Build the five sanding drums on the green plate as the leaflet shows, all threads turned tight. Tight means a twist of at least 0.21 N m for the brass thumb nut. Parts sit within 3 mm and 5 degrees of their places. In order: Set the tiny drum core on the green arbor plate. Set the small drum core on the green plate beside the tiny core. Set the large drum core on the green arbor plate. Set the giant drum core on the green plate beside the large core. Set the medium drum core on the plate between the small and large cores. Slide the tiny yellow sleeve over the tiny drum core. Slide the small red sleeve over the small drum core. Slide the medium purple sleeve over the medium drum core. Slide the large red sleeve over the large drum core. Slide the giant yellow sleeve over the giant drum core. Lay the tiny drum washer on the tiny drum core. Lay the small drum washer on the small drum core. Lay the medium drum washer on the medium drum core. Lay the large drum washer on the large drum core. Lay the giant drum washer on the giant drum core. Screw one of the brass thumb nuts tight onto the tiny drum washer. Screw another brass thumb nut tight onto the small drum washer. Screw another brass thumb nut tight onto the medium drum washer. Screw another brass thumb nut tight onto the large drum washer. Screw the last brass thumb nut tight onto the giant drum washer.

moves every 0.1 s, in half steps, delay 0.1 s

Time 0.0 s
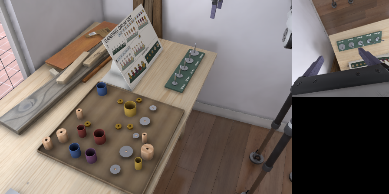C544 R591665574500600500454500411110e680623580

hold
B501501500
B502505500
B504509500
B507515500
B510519500
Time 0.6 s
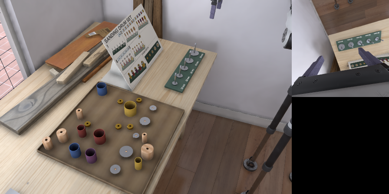C544 R590665573500600500454500411110e678623578

B512524500
B513528499
B515532499
B517535499
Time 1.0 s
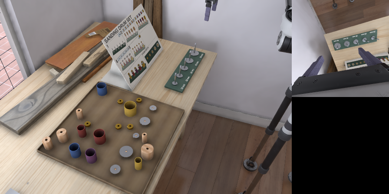C544 R582665567500600500454500411110e670623572

B519538500
B520541500
B521543500
B521545499
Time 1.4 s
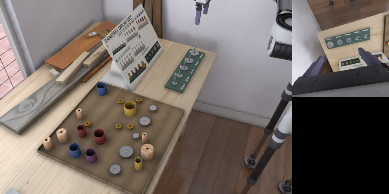C544 R566665555500600500453500412110e653623559

B522546499
B522546499
B523546500
B522546500
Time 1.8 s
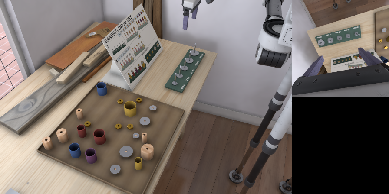C544 R552665545500600500453500412110e641623550

B522545500
B521544499
B520542499
B519539499
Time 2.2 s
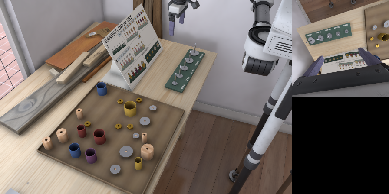C544 R536665532500600500453500412110e624623538

B518536500
B516533500
B514529500
B512525500
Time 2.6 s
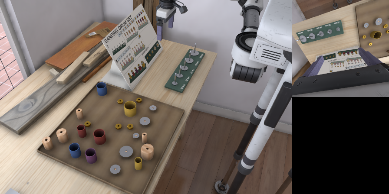C544 R521665522501600500453500412110e608623526

B510521500
B508516500
B505511500
B503506500
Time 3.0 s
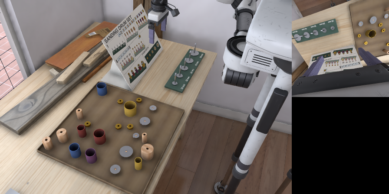C544 R514665517501600500453500412110e603623522

hold
hold
hold
R497498478500502500460
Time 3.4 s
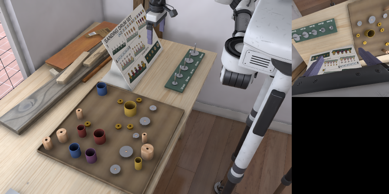C544 R513665516500600500453500412110e601623521

R492500448500504500460
R487516413500508500460
R486538392499512502460
R486554379499516502460
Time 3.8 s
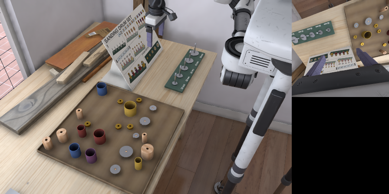C544 R511667504500600500449501414083e598621521

R485562376498518499460
R482564377498520499500e426514513
R482566377500522500500e413518513
R483570380499524502500e405510504
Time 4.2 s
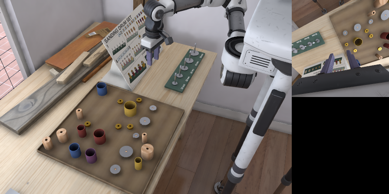C544 R508679479500600500439501421036e584622523

R484572381497524500500e398494494
R485574384497524500500e387496485
R485576384498522499500
R485578386500522500500
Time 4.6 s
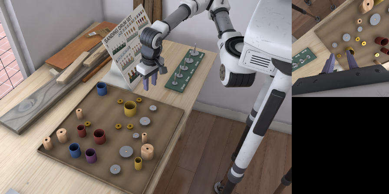C544 R505694455500600500426500432036e561621520

R485580389500520500500
R486582395499518502500
R487582406497514500500
R491570434497510500500
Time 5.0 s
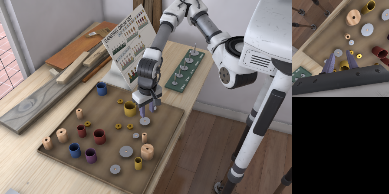C544 R502711433500600500418500443036e534626510

R494552462
R498526486
R501508496
R500500500
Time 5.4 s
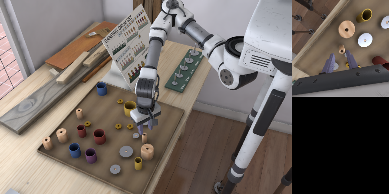C544 R501720426501600500416500445036e527630506

hold
hold
hold
R497510498502500501500
R494522495
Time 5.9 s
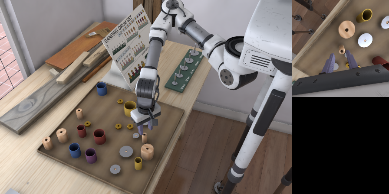C544 R501720426500600499416500445036e527631507

R494532495502500501500
R497536498
R498536499
R500534500500500500491
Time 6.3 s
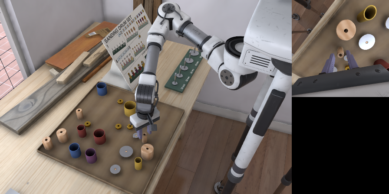C544 R500727425499600500416500445036e524634505

R500524500
R500510500500500500464
hold
R500500500
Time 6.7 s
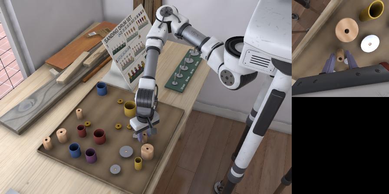C544 R500731425500600500416500445021e523637504

hold
R500496500
R502476507
R506450518500502500500
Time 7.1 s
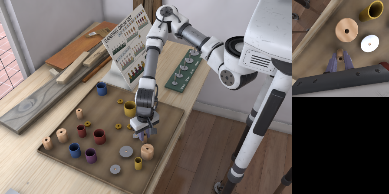C544 R500730425500600500416500445021e523636504

R522434550500510500500
R536430584500518500500
R547438608500526500500
R550448618501530498500e665480569
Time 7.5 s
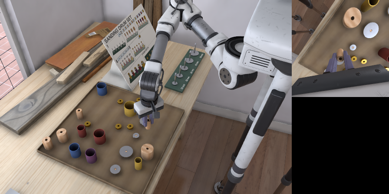C544 R506715440499600500411499455021e544625515

R553458623501534498500e678510561
R554464626498536499500e686510539
R554468629500538500500e683492514
R554472629501540498500
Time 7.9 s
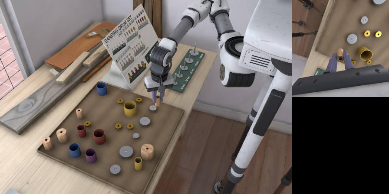C544 R517707465499600500402499478021e582625524

R554478629501540498500
R554482629501540498500
R553486630500536500500
R553492630500534500500
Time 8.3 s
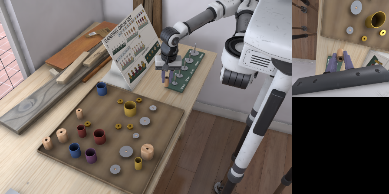C544 R528703492500600500400500505021e612624518

R554502626500528500500
R551512616501524498500
R536522584501514498500
R520530549501508498500
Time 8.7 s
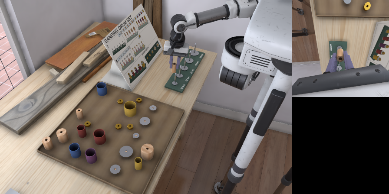C544 R538704513500600499402500522021e625626513

R505522519
R501510506
hold
hold
R504504495
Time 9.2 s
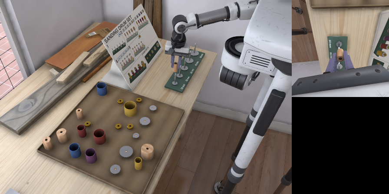C544 R539708517500600500403500523021e626628513

R509508492501500498500
R508508493
R502506497
R500510500
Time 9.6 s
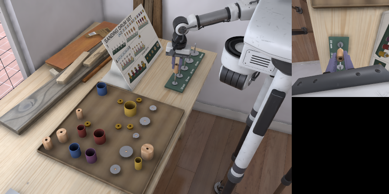C544 R540709516501600500403501523021e627628513

R500518500
R500532500
R498546499
R498558499
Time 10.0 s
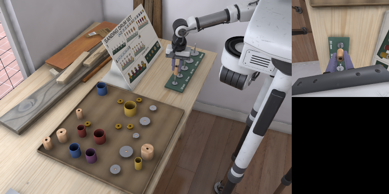C544 R540713516501600500403501523021e626630513

R500562500
R500554500
R500538500
R500520500
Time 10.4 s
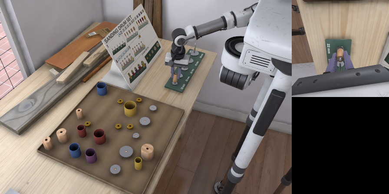C544 R540725516501600500403501523021e625636516

hold
hold
R500502500500500500513
hold
hold
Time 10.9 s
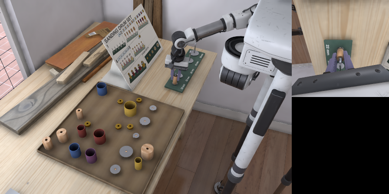C544 R540727516501600501403501523021e624637516

hold
R498502499
hold
R500496500
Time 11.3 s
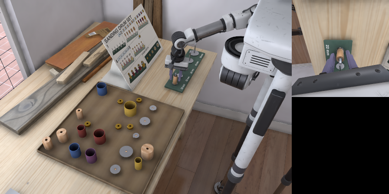C544 R540727516501600501403501523034e624638516

R500474500
R498448499
R488416493500502500500
R471400485500506500508
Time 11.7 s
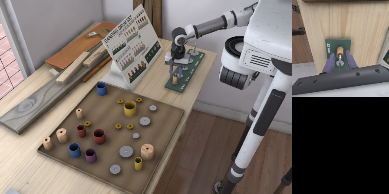C544 R540720515501600501403501523034e625635516

R438412469500516500500
R406438454500526500500
R384462444500534500500
R379478440500540500500
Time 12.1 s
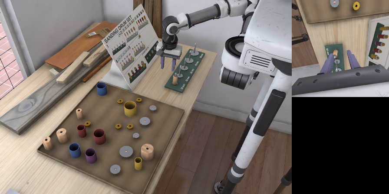C544 R522704507501600501408501539042e609624520

R379490438500546500500
R377496436500548500500
R376500438500550503500
R377504439500552503500
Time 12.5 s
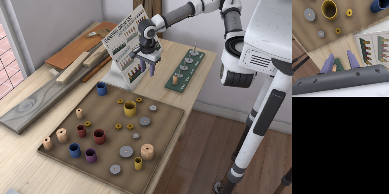C544 R497702494501600501426500567042e579622523

R379510440499554502500
R377512439499556502500
R377516439502556501500
R377518439502554501500
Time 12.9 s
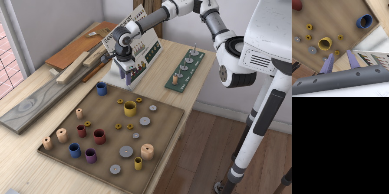C544 R472704482501600501456500590042e551623518

R379522440500550503500
R379526440500548503500
R381530442500546503500
R381534442500542503500
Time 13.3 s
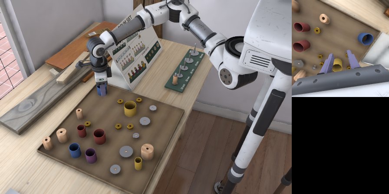C544 R448709469501600501489499599042e527629506

R387540447500536503500
R397544452499530502500
R428542466500520500500
R456538481502510501500
